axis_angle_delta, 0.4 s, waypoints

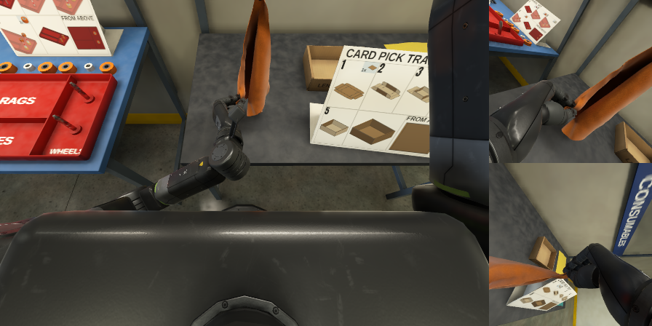R 486 -24 387, -7 -64 -76, 96 -26 14, 0, tips 15 53 121, 23 54 127, 4 52 127, -13 47 122, -27 49 109. L 428 10 166, 77 -54 -34, -58 -82 0, 0, tips 16 -46 124, 23 -54 127, 5 -49 125, -13 -47 122, -28 -49 110. Base. Head 0 66. Camera 60 1 573, 39 0 -92, 0 -100 0

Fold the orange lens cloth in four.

right position: 0.0 0.1 0.0; rotation: -0.90 0.43 0.04 0.1; gripper: 0.0; thumb: 0.6 2.9 -2.0; index: -0.5 -2.8 -1.5; middle: 0.1 -1.6 -1.0; ring: 0.0 0.0 0.0; little: 0.0 0.1 0.0
left position: 0.4 3.2 1.1; rotation: 0.21 0.16 -0.96 16.8; thumb: 0.5 -4.0 -2.6; index: -0.4 2.7 -1.4; middle: 0.1 1.2 -0.7; little: 0.0 0.0 0.0
base: 0.0 0.0 0.0
